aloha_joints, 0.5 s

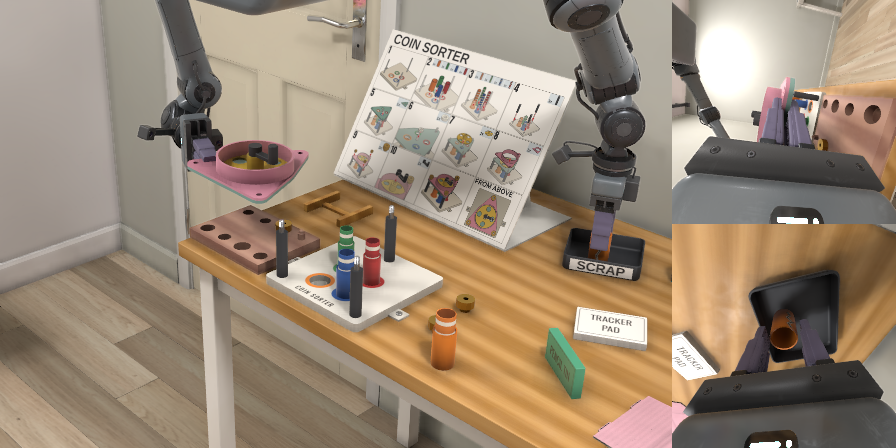R joints 66 9 -130 32 -44 20 -163, 575 -246 43, 0 0 -100, 92 39 0, 43. L joints 45 48 -126 59 -43 90 63, 169 309 127, -40 -92 -2, 0 2 -100, 9. Torso joints 692. Base. Camera -777 -927 770, 64 63 -44, 70 -71 2
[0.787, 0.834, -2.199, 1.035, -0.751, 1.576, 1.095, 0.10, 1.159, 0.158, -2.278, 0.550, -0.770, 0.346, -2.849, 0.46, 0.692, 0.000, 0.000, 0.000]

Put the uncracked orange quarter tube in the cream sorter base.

[0.786, 0.829, -2.209, 1.030, -0.741, 1.594, 1.088, 0.00, 1.303, 0.313, -2.204, 0.892, -0.838, 0.202, -2.801, 0.46, 0.692, 0.000, 0.000, 0.000]
